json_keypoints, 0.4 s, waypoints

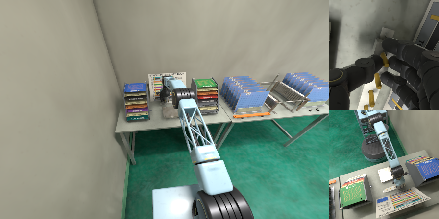R 1044 82 56, 18 6 -98, 95 26 19, 6, tips 0 -13 175, 30 5 177, 0 15 178, -30 5 177. Base. Head -6 43. Camera 23 194 877, 73 -8 -68, -11 -99 0
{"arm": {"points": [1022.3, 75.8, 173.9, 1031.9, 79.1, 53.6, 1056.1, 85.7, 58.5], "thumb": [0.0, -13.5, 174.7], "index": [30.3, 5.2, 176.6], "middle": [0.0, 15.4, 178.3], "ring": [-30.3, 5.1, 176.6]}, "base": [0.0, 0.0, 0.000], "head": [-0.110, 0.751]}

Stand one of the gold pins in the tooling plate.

{"arm": {"points": [1021.6, 76.3, 213.8, 1034.5, 79.7, 94.1, 1053.4, 85.1, 98.0], "thumb": [0.0, -8.3, 172.6], "middle": [0.0, 8.4, 176.3]}, "base": [0.4, 0.0, -0.001], "head": [-0.109, 0.752]}
